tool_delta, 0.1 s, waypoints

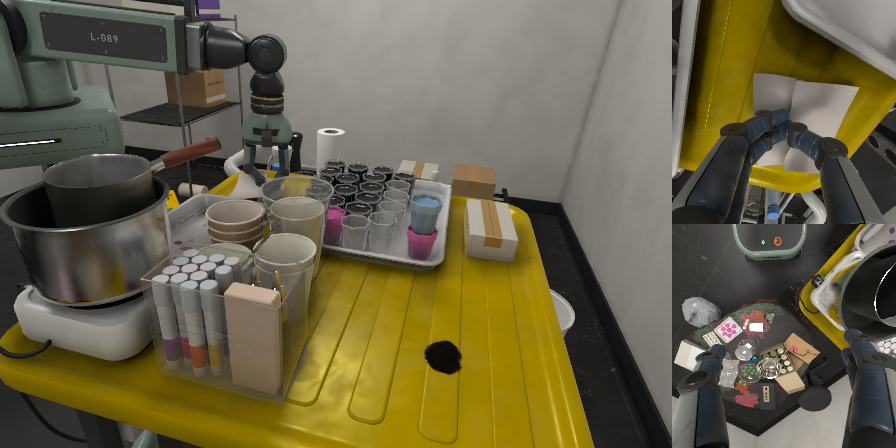R -375 97 291, 0 100 0, 87 0 49, 126, tips 0 -75 146, 12 74 147, -12 74 147. L -125 321 783, -4 100 0, -100 -4 -8, 0, tips 0 1 145, 12 -2 146, -12 -2 146. Camera 338, 2 45 89, 100 -4 0

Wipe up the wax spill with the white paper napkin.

R500500500 L499500501501500499500t500474483i500519489m500520489
